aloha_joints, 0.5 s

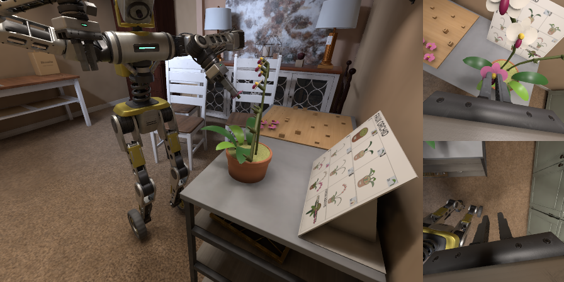R joints 149 73 -114 130 -64 100 26, 304 -279 1165, 14 0 -99, 49 -87 7, 19. L joints 96 26 -95 105 -125 103 110, 518 134 1061, 56 38 -74, 57 -82 0, 10. Torso joints 450. Base. Camera 1018 -420 1244, -66 59 -46, 66 75 0
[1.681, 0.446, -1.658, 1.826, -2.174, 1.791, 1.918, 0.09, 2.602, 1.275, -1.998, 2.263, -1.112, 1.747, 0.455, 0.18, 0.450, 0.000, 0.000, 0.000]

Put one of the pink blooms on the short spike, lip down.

[1.645, 0.073, -1.748, 1.381, -2.349, 1.709, 1.858, 0.00, 2.601, 1.275, -1.999, 2.264, -1.113, 1.745, 0.455, 0.18, 0.450, 0.000, 0.000, 0.000]
